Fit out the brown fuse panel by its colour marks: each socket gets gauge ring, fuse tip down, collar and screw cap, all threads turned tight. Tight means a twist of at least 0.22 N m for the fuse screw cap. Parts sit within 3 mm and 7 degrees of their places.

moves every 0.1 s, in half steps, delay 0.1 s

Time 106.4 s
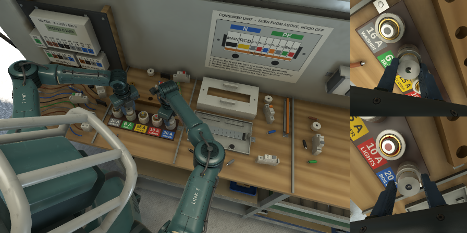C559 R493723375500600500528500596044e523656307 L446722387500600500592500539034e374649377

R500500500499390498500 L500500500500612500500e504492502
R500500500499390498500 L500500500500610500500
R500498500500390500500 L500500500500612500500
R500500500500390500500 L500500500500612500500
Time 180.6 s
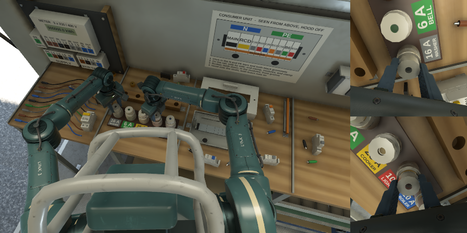C559 R478722379500600500559500580034e544654345 L431723391500600500427500432034e401654324

L501500502502518499500
hold
hold
R500500500500544500500 L501500502502504499510
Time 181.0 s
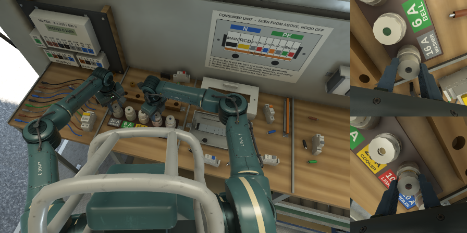C559 R478722379500600500559500580034e544654345 L431723391500600500419500441034e401654324

R500500500500588500500
R500500500500610500500 L500500500
R500500500501612502500 L499498498500500500500
R500500500501612502500 L499482498
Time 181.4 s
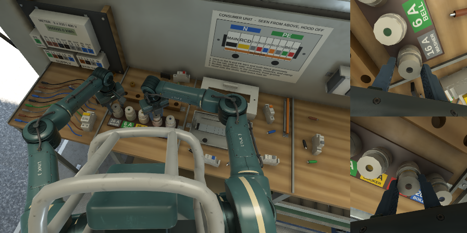C559 R478722379500600500597500523034e544655345 L431723391500600500419500442044e401654324

R500500500501612502500 L500460500
R500500500501612502500 L499432498e489458499
R500500500501610502500e503500500 L498416494500500500526
R500500500501610502500 L487416474
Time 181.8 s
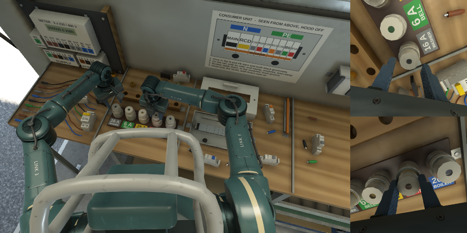C559 R478723379501600499589499455034e544656345 L431713391500600500419500442045e399650323

R500500500501612502500 L476430455
R500500500501612502500 L464456434
R500500500503612503500 L460474425
R500500500504612502500 L466486432
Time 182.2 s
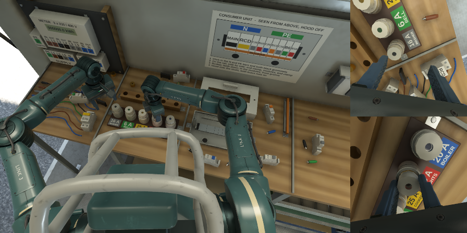C559 R478723379500600499531499405034e543656345 L426700380500600501419500442070e389641318

R500500500503612500500 L475492450
R500500500503610500500 L487496474
R500500500503610500500
R500500500503612500500
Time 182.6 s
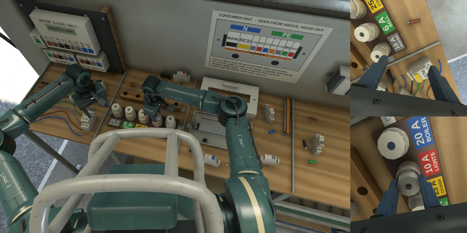C559 R478723379500600499445499417034e544657345 L421698372500600500419500442070e379640310

R500500500503612500500
R500500500503612500500
R500500500502612499500
R500500500500612500500
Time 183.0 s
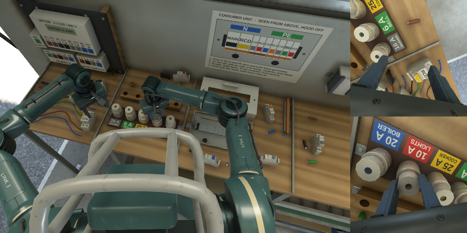C559 R478723379500600500404500472034e544658345 L421699372500600500419500442070e379640310

R500500500500610500500
R500500500500610500500
R500500500500612500500
R500500500501612502500
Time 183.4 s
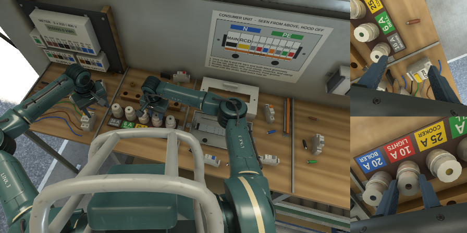C559 R478723379500600500418500557034e544659345 L421699372500600500419500442070e379640310

R500500500501612502500
R500500500501612502500
R500500500501608502500e503498500
R500500500501592502500
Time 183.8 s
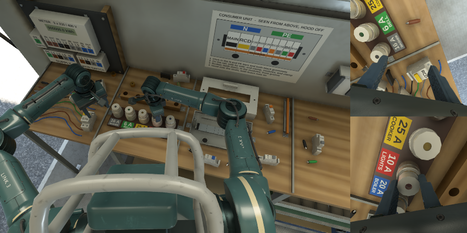C559 R478723379500600500474501597034e544660345 L421699372500600500419500442070e379640310

R500500500501570502510
R500500500501542502500
R500500500501520502500
hold
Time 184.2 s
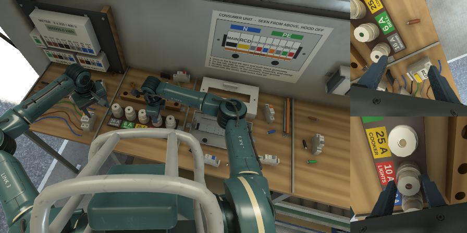C559 R478723378500600500517500598044e544660345 L421699372500600500419500442070e379640310

hold
R500500500500500500500
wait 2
R500500500500456500500
R500500500502412499500
